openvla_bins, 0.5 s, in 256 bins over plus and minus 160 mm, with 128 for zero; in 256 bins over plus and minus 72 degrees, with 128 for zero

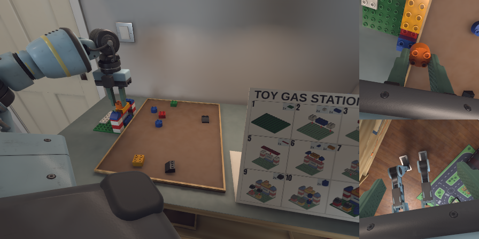R 249 242 82, 0 82 57, 60 45 -66, 110. L -229 -64 601, 0 83 55, 99 6 -9, 30. Base. Head 53 34. Camera 424, 0 -82 -57

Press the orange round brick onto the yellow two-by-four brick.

128 128 128 128 128 128 255 119 110 161 128 134 131 0 128 128 128 128 128
